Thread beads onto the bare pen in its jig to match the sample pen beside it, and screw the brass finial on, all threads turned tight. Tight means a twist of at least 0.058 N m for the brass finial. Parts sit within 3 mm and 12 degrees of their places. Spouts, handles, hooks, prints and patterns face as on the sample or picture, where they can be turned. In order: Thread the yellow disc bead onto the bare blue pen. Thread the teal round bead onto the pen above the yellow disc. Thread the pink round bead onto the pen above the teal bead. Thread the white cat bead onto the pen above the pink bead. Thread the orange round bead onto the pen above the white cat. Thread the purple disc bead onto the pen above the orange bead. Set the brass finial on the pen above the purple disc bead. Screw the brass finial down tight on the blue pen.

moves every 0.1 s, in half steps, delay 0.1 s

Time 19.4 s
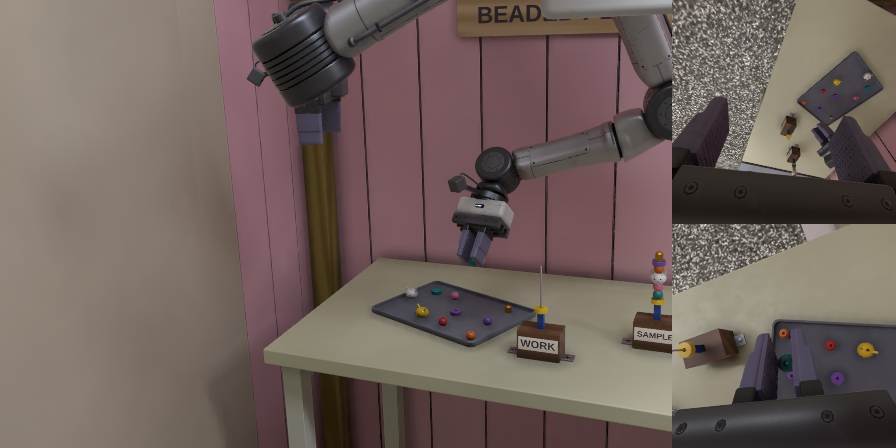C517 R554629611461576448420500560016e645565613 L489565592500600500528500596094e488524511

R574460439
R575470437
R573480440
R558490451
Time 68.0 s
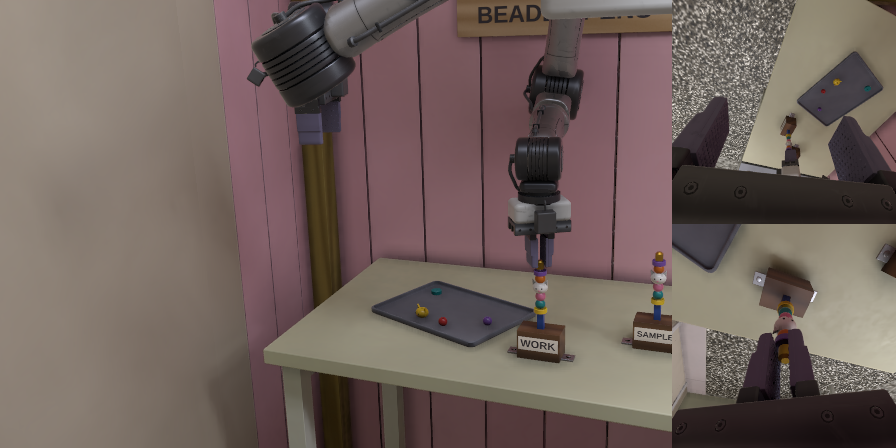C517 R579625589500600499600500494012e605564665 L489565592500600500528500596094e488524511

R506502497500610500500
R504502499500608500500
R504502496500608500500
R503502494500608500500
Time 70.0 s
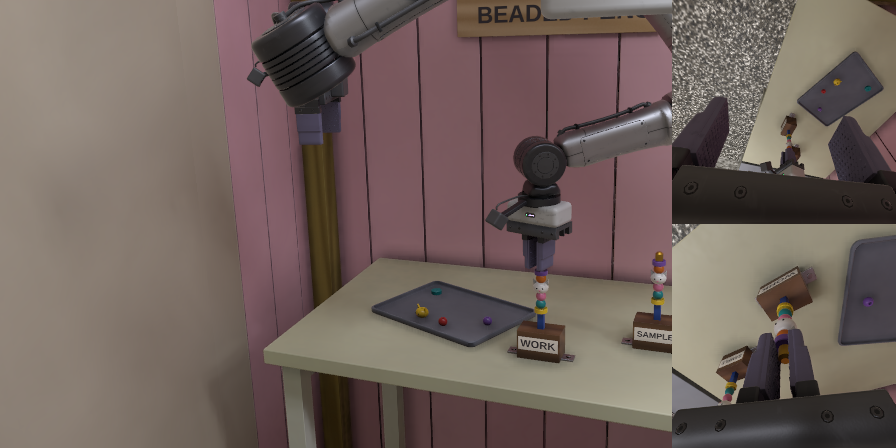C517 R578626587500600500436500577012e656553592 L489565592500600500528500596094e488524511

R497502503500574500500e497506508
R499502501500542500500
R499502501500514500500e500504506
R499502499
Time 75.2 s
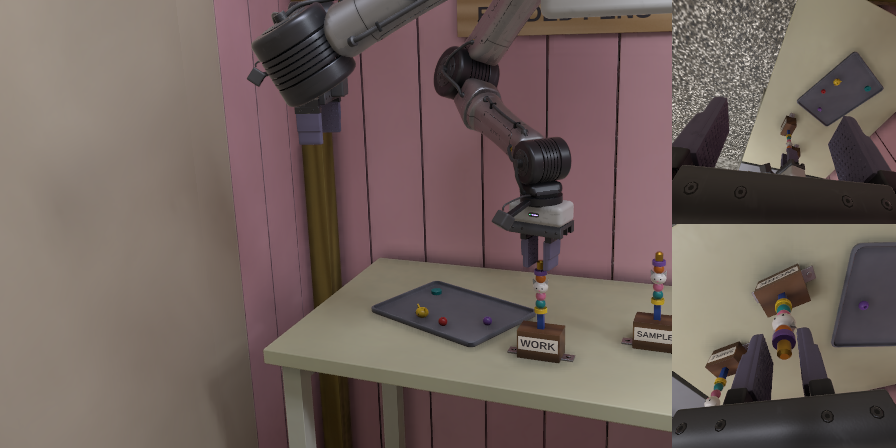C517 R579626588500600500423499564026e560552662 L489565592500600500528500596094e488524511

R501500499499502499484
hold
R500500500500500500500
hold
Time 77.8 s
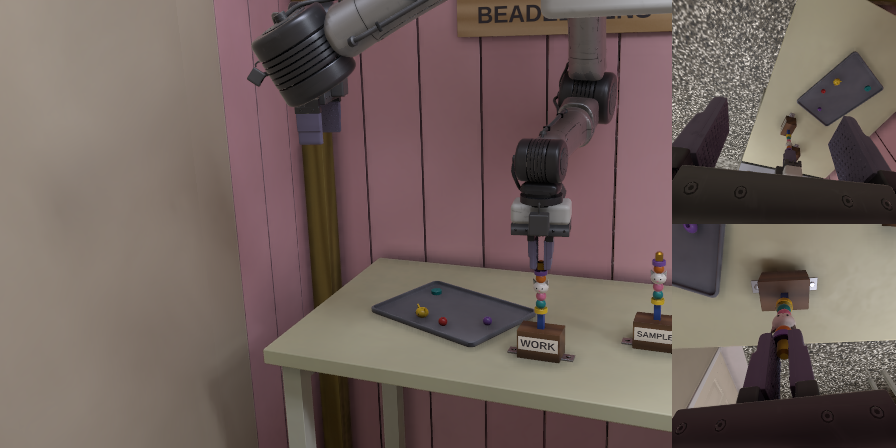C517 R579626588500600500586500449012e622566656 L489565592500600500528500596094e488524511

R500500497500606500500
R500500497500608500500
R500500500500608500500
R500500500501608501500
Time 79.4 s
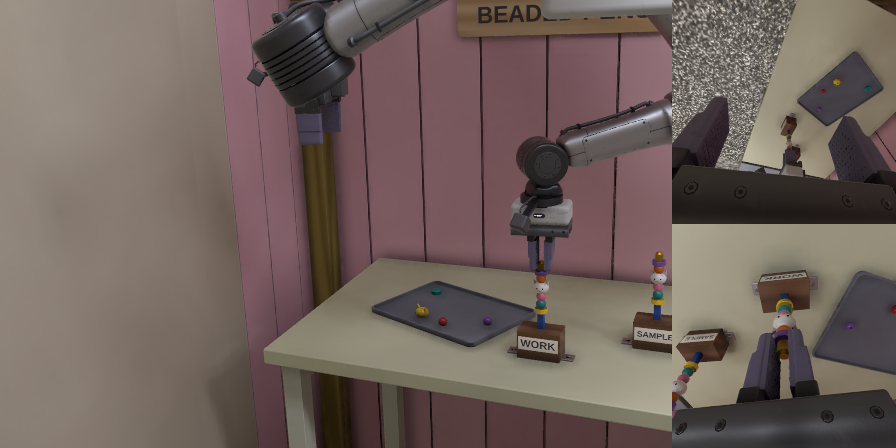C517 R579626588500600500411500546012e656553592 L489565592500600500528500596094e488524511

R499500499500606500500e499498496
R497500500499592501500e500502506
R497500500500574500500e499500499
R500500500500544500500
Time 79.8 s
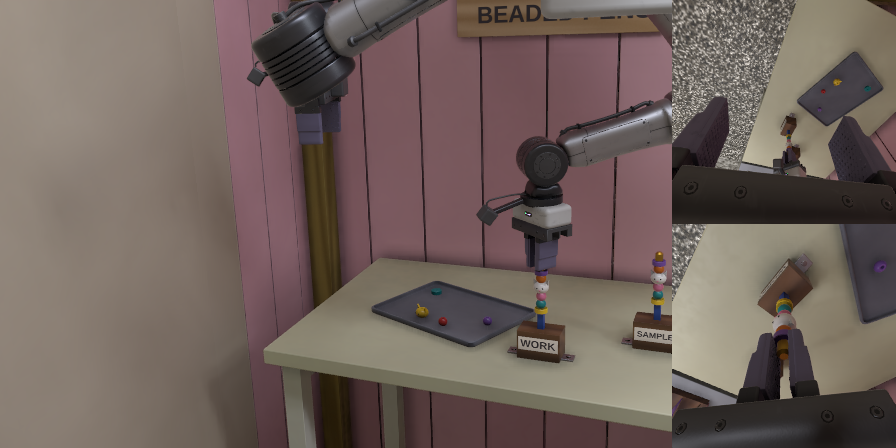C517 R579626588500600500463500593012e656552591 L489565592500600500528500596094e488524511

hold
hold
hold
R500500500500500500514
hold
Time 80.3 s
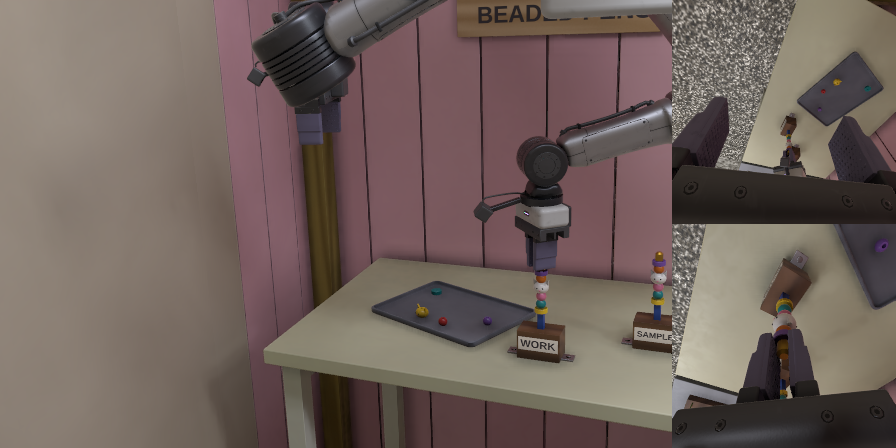C517 R579626588500600500476500597012e656552589 L489565592500600500528500596094e488524511

hold
hold
hold
hold
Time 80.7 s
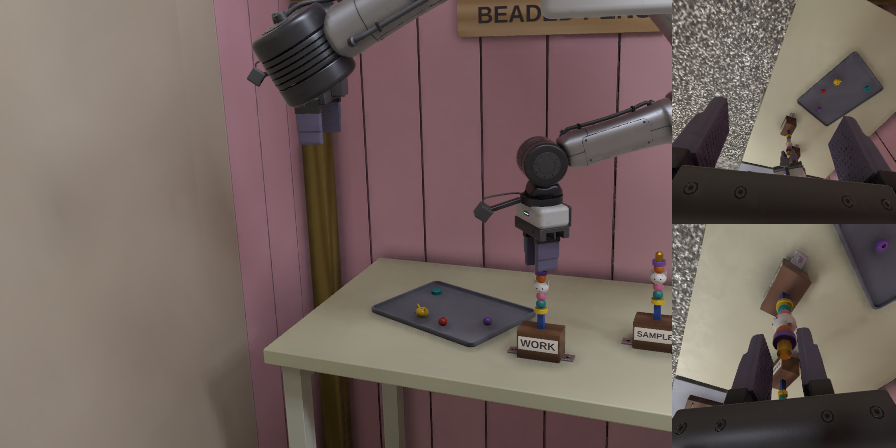C517 R579626588500600500476500597026e656552589 L489565592500600500528500596094e488524511

R500500500500484500500
R500500500500456500500e501508518
R500500503500428500500
R499500499500408500500
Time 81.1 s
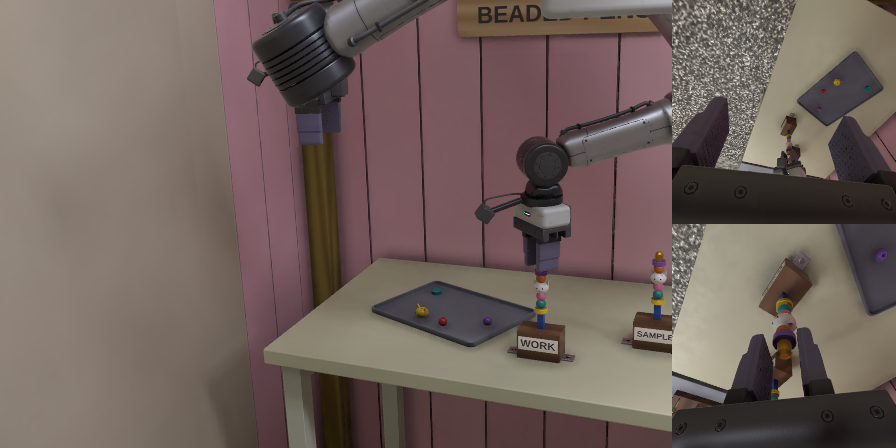C517 R579626588500600500462500593026e656553592 L489565592500600500528500596094e488524511

R500500503500396500500e493534606
R500500500500392500500
R500500500500392500500e474530610
R501502499499392499500
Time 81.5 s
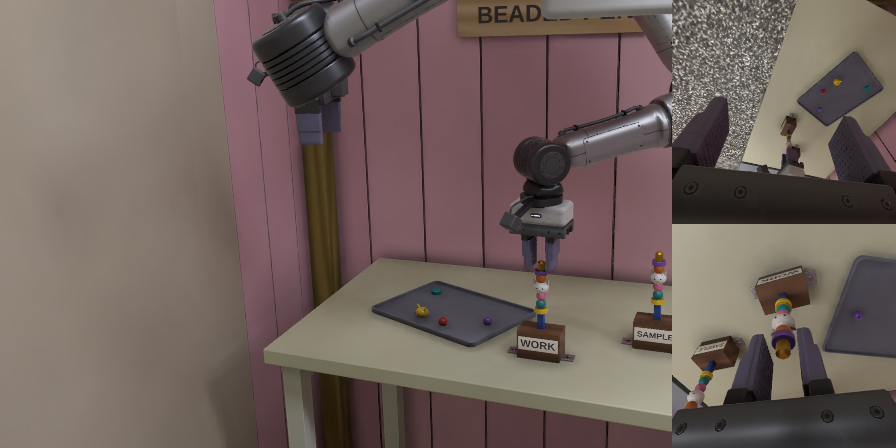C517 R579626588500600500406500534026e653561616 L489565592500600500528500596094e488524511

R500502503499392499500
R500500500499392499500e449518595
R499500499500394500500
R499500501500394500500
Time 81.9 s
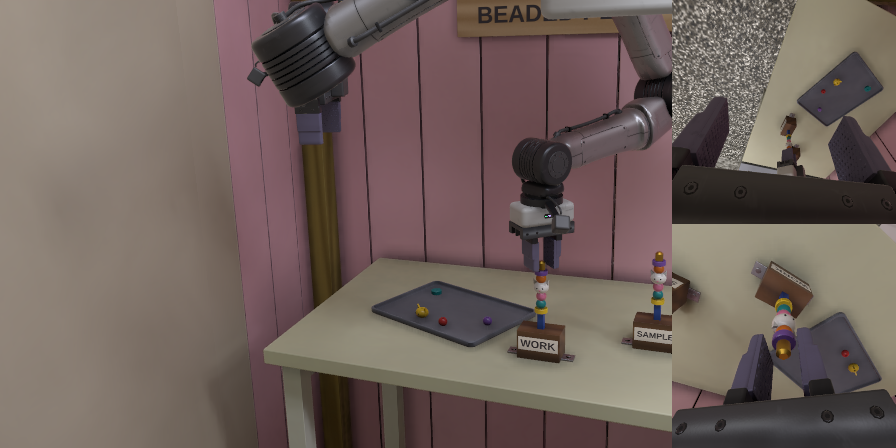C517 R579626588500600500406500465026e646564632 L489565592500600500528500596094e488524511

R500500500499392499500e437510576
R500500500499392499500
R499500501499392499500
R500500500499392499500
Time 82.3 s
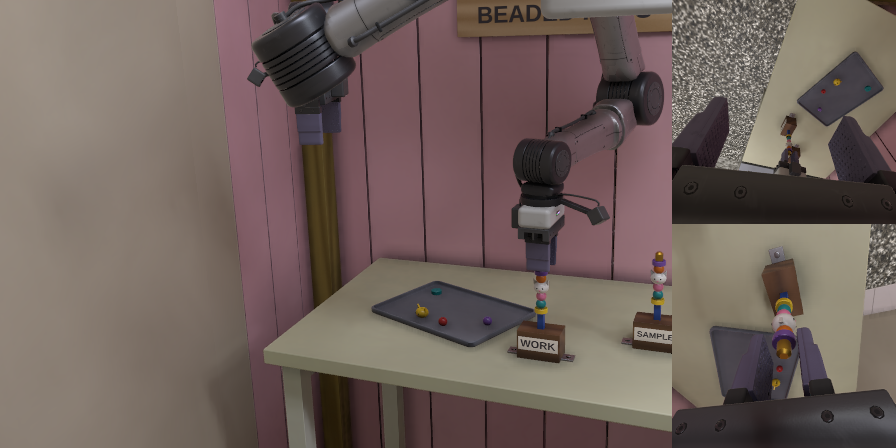C517 R579626588500600500468500405026e630566650 L489565592500600500528500596094e488524511

R500500500500392500500e428498552
R499500499500392500500
R499500499499392499500
R501500499499394499500
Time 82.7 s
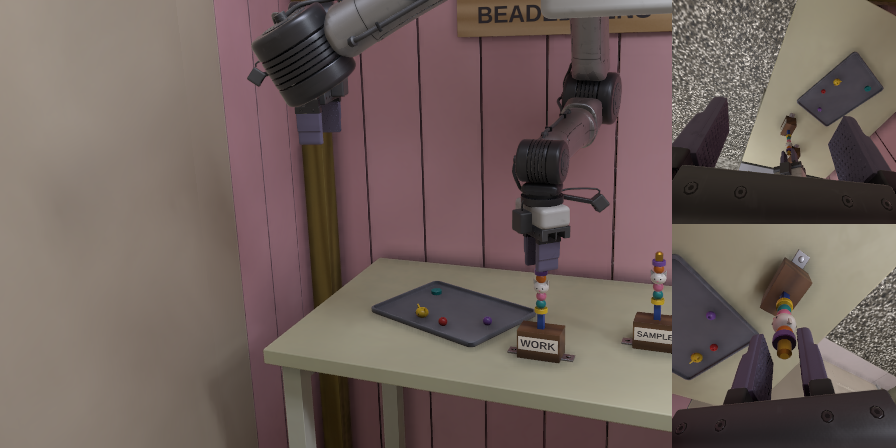C517 R579626588500600501546501411026e615565660 L489565592500600500528500596094e488524511

R500500500500392500500
R500500500500392500500e421490527
R499500499499392499500
R499500501499392499500
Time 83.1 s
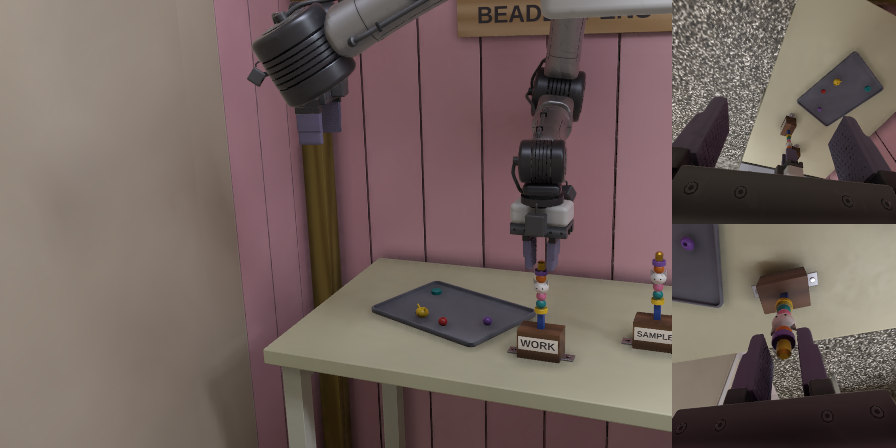C517 R579626588500600500596500471026e599563665 L489565592500600500528500596094e488524511

R500498500500392500500
R500498500500394500500
R499500499500392500500
R499500499500392500500e414476496
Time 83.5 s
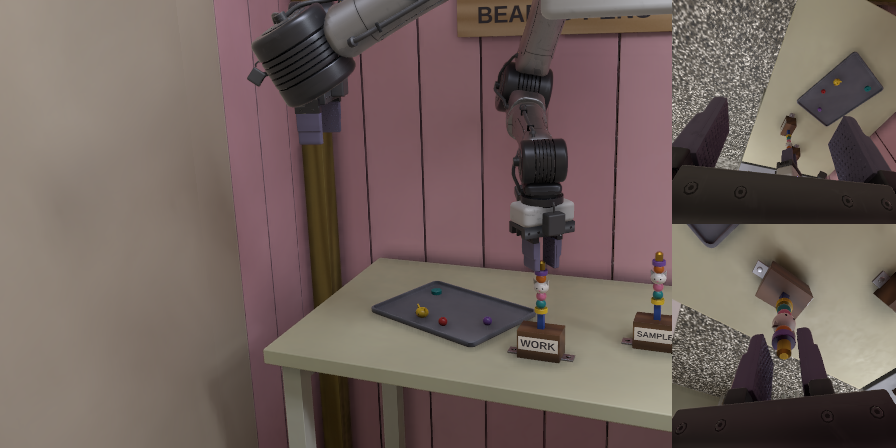C517 R579626588500600500592500539026e587561667 L489565592500600500528500596094e488524511

R500500497500392500500
R500500500500392500500
R501500501500392497500
R499500501501392499500e438478484
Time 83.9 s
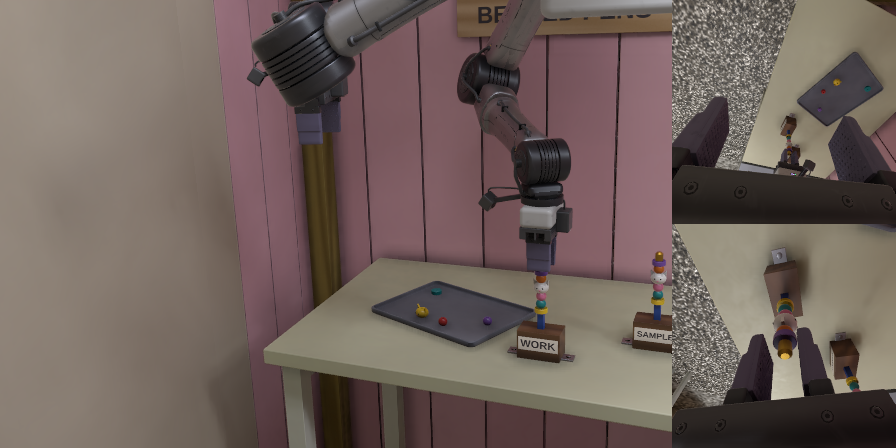C517 R579626588499600500526500597026e565554664 L489565592500600500528500596094e488524511

R497500500500394500500e473490492
R503500500500394500500e492498497
R503500500500400500500e496498498
R499500499500414500500e496500498
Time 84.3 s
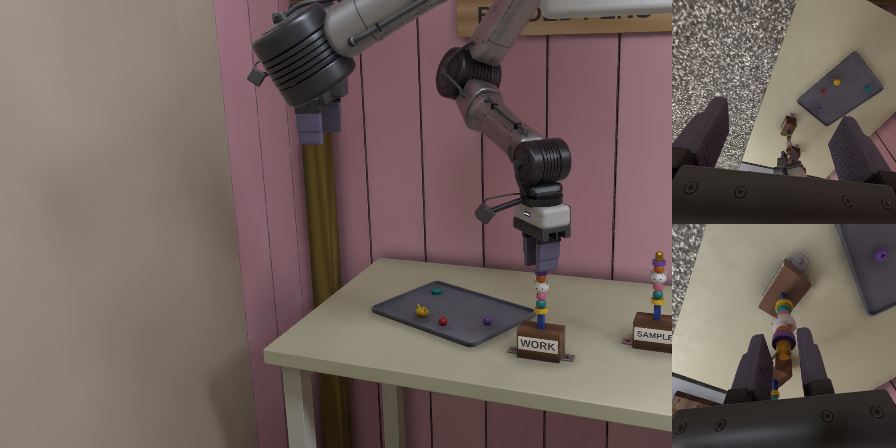C517 R579626588500600500450500587026e561553663 L489565592500600500528500596094e488524511

R500500500500442500500e503500500
R500500500500472500500
hold
hold
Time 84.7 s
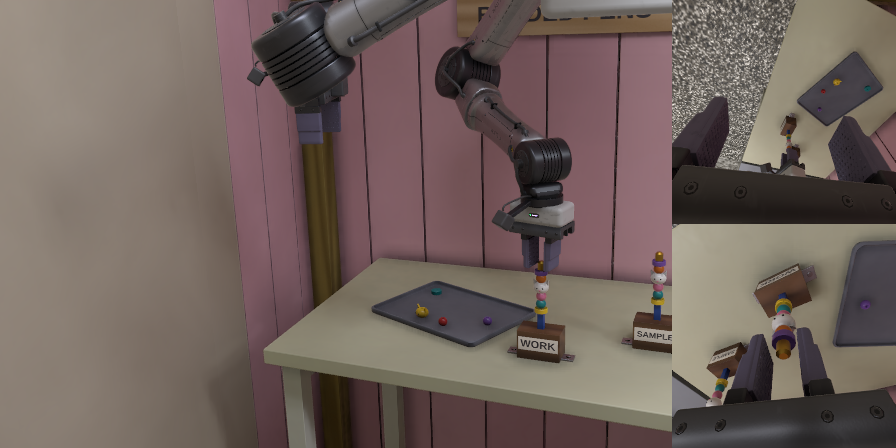C517 R579626588500600500423500564026e560552662 L489565592500600500528500596094e488524511

hold
R501500501500502500484
hold
hold
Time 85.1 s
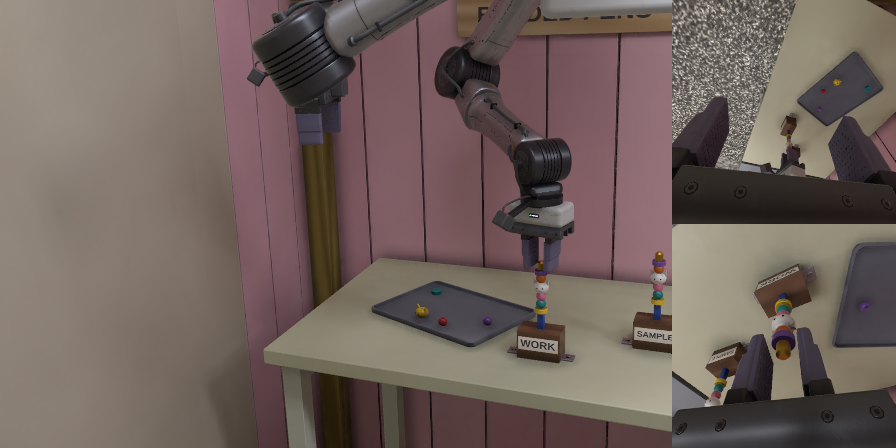C517 R579626588500600500423500564026e561553663 L489565592500600500528500596094e488524511

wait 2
R500500500500500500497
hold
R500500500500500500497
R500500500500516500500
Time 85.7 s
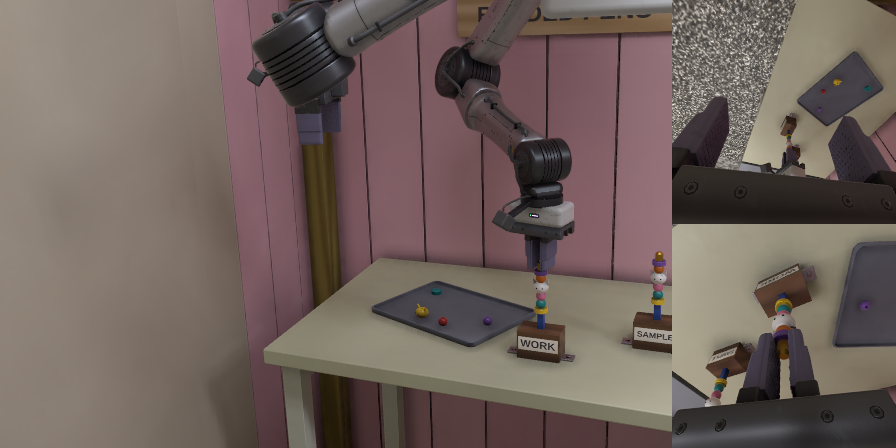C517 R579626588500600500423500564012e561553663 L489565592500600500528500596094e488524511

R499500499500542500500
R501500499499572499500
R501500499500594500500
R500500500500604500500
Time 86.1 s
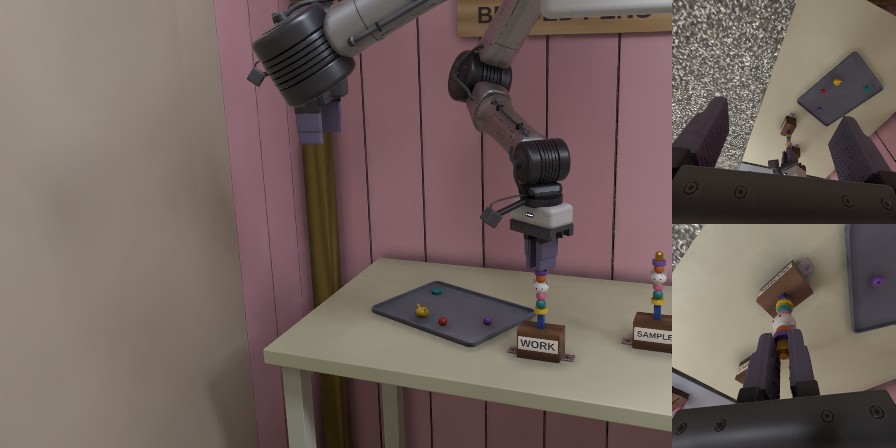C517 R579626588500600500462500592012e571556666 L489565592500600500528500596094e488524511

R500500500500606500500
R500502500500608500500
R500502500500608500500
R500502500500608500500
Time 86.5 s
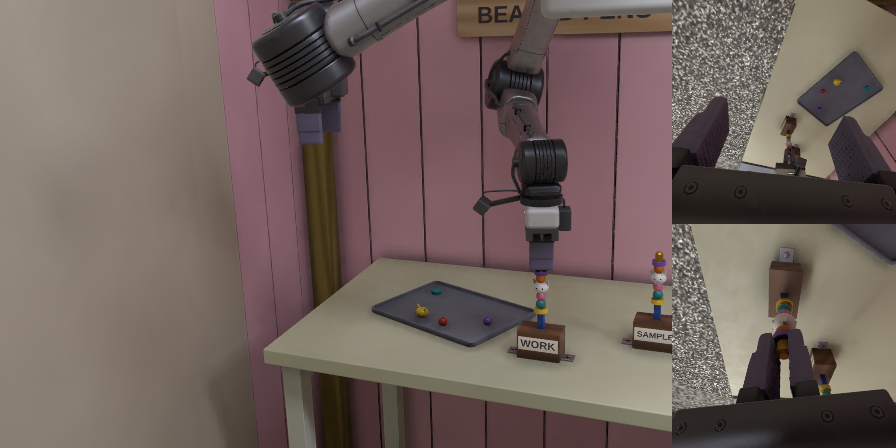C517 R579626588500600500539500592012e589561667 L489565592500600500528500596094e488524511

R500502500500608500500
R500502500500608500500
R500502500501608501500
R500502500501608501500
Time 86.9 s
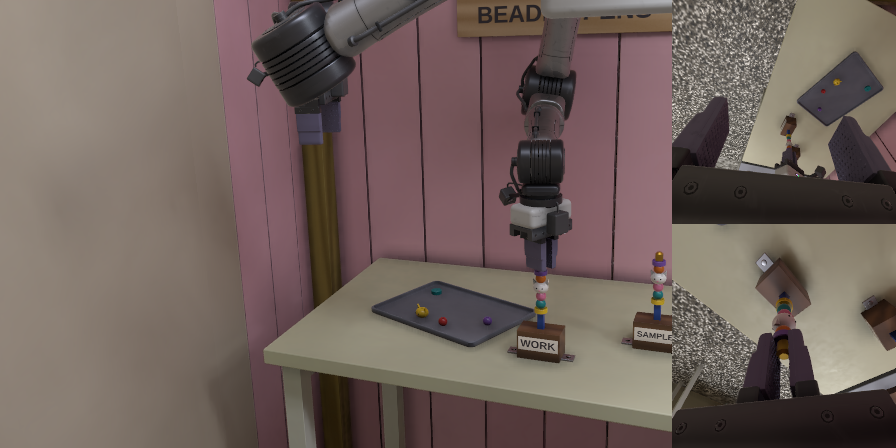C517 R579626588500600500589500545012e601563665 L489565592500600500528500596094e488524511

R501502499500608500500
R501502499500608500500
R500502497500608500500
R499502499500608500500
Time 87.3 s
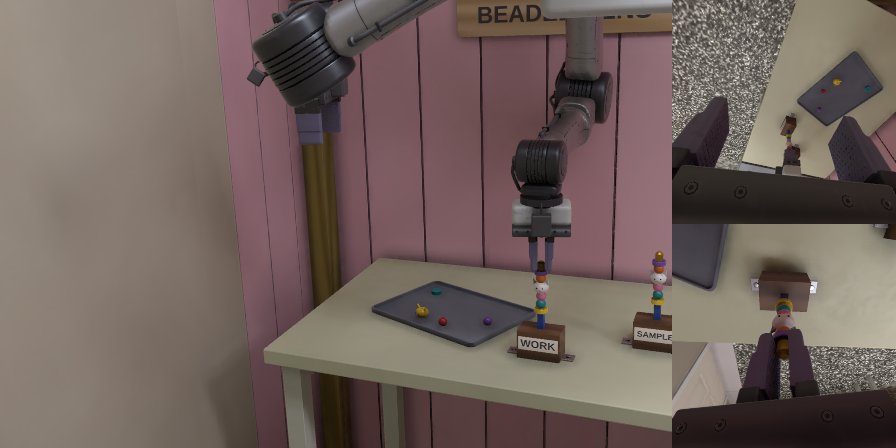C517 R579626588500600500591500458012e621566657 L489565592500600500528500596094e488524511

R499502499500606500500
R500504497500608500500
R500504497501608501500
R501504499501608501500
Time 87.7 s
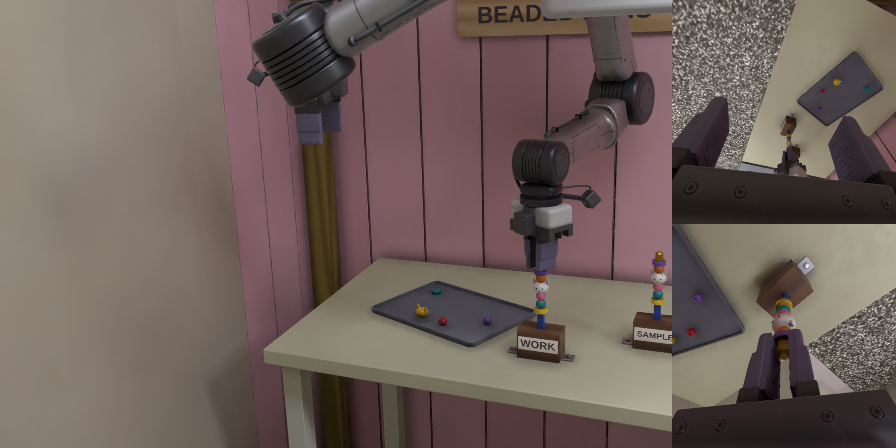C517 R579626588500600500534500406012e635566645 L489565592500600500528500596094e488524511

R500504497500608500500
R500504497500608500500e555490424
R499504499500608500500
R499504499501608501500
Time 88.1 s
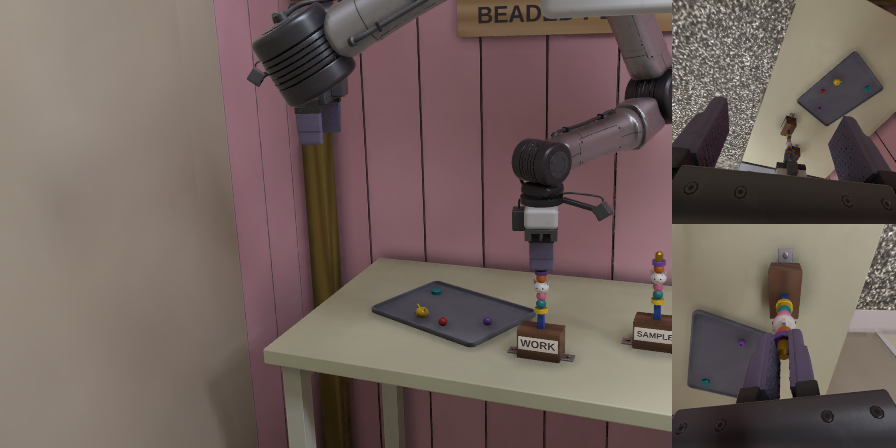C517 R580626588501600500465500406012e645564634 L489565592500600500528500596094e488524511

R499504496501608501500
R499504496500608500500e533478398
R497504497500608500500
R497504497501608501500
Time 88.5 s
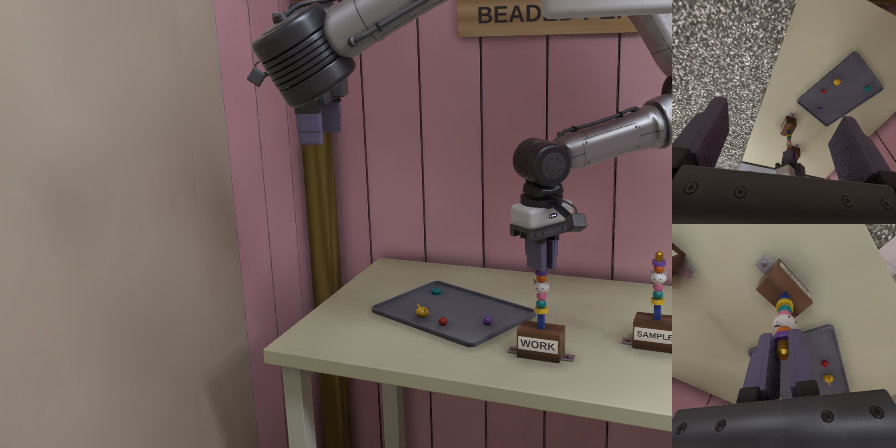C517 R580626588501600500408501460012e654560613 L489565592500600500528500596094e488524511

R499504496501608501500e506464390
R499506496500608500500e498474422
R497506497500608500500e496488460
R497504497501608501500e498498489
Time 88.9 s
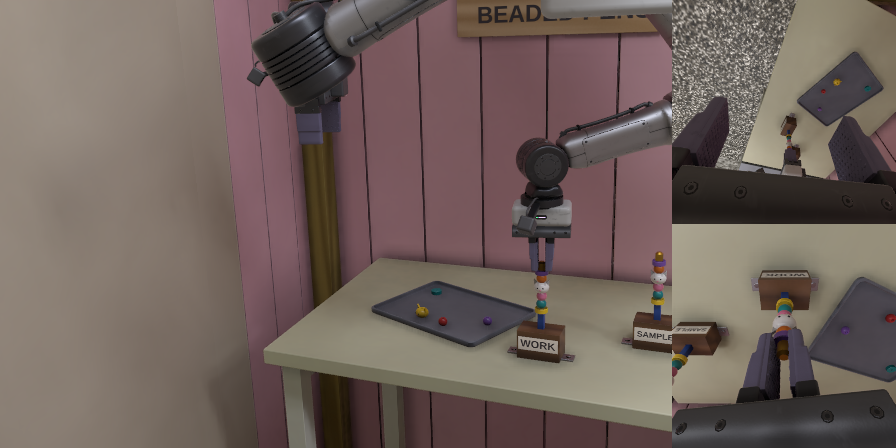C517 R580627588501600500412501547012e656553591 L489565592500600500528500596094e488524511

R497504497501608501500e497502497
R496504498499598501500e497502500
R494504497499584501500e497504506
R494504497501560501500e497506511
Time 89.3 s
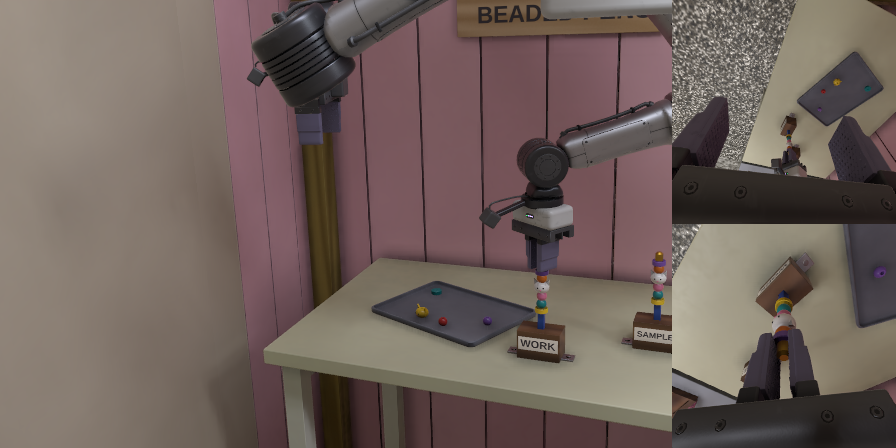C517 R580627588501600500458500591012e656552591 L489565592500600500528500596094e488524511

R496504496501528501500
hold
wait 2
R497504497499498501532
hold
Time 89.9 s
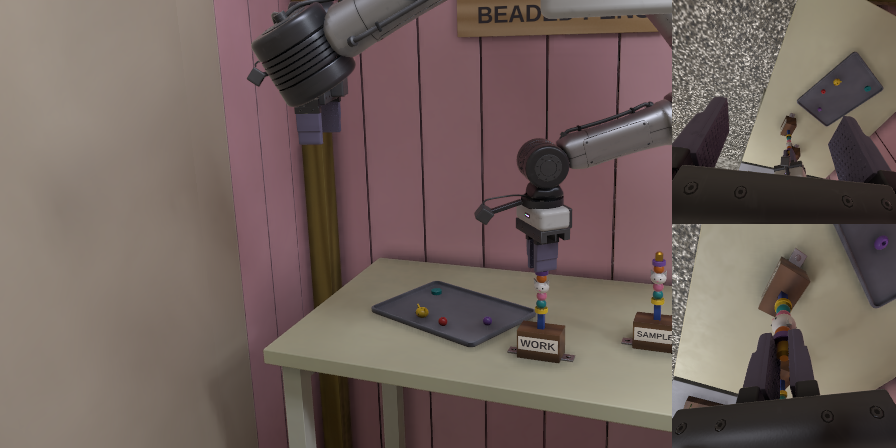C517 R580627588500600501476500597012e656553592 L489565592500600500528500596094e488524511

hold
R494502497
hold
hold
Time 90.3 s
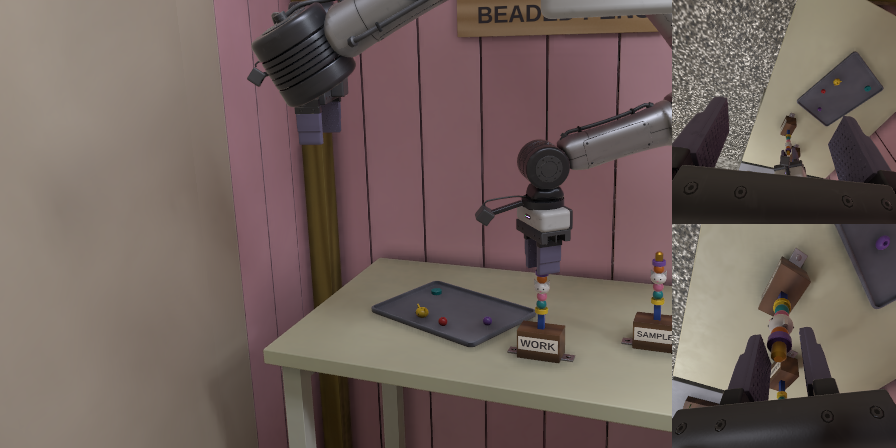C517 R580628588500600500476500597039e656553592 L489565592500600500528500596094e488524511

R497498497500500500500
hold
R499488499
R499470501
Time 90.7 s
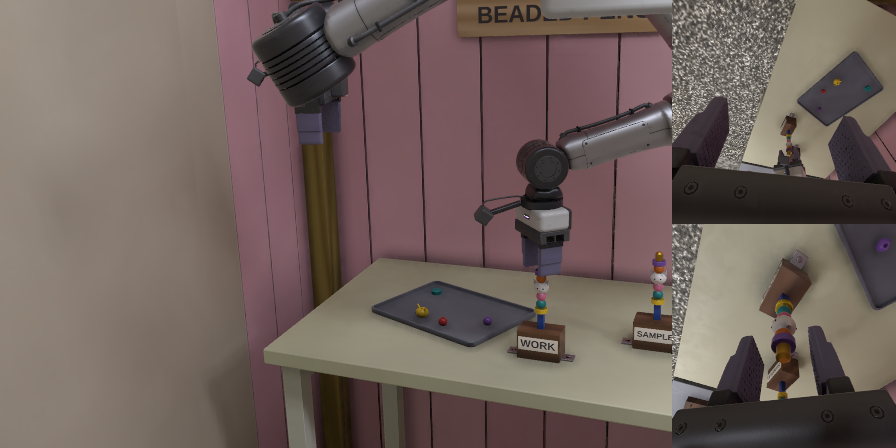C517 R579627588500600500476500597044e656553592 L489565592500600500528500596094e488524511

R486454497500494500500
R466446491500482500500e483514502
R454454489500476500500
R455470490500478500500
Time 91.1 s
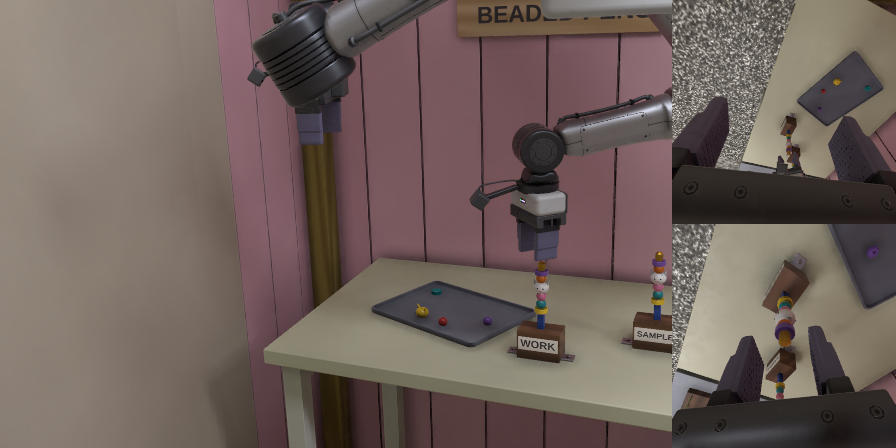C517 R576619587500600500470500595044e655553591 L489565592500600500528500596094e488524511

R469484491500484500500
R486494497
hold
hold
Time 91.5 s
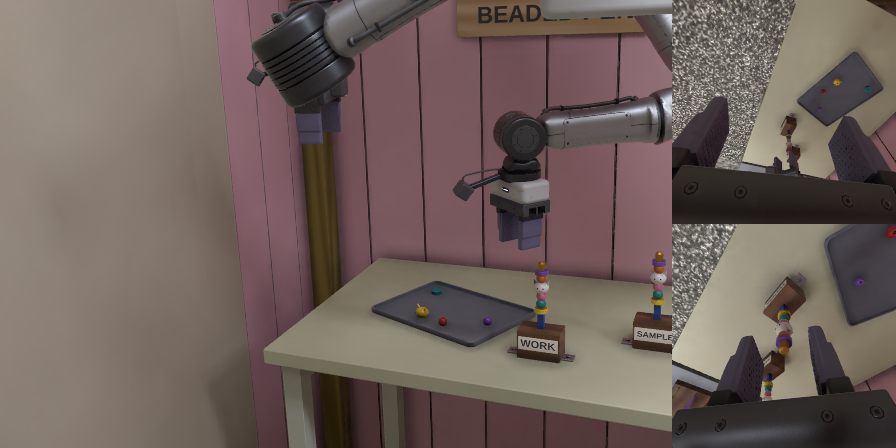C517 R570614585500600500459500591044e650557592 L489565592500600500528500596094e488524511

hold
hold
hold
hold
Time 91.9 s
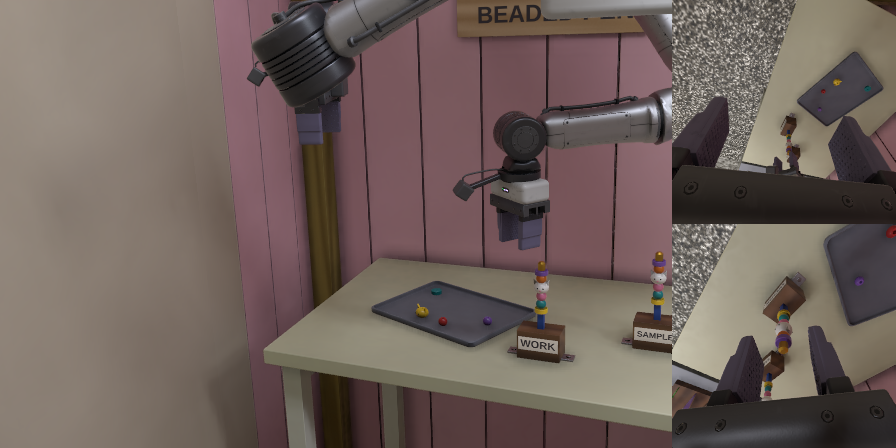C517 R570614585500600500459500591044e650557592 L489565592500600500528500596094e488524511

hold
hold
hold
hold
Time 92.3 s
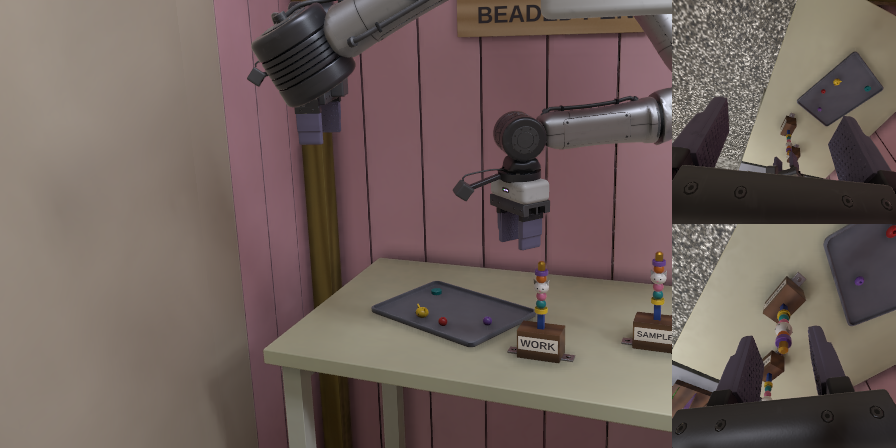C517 R570614585500600500459500591044e650557592 L489565592500600500528500596094e488524511

done
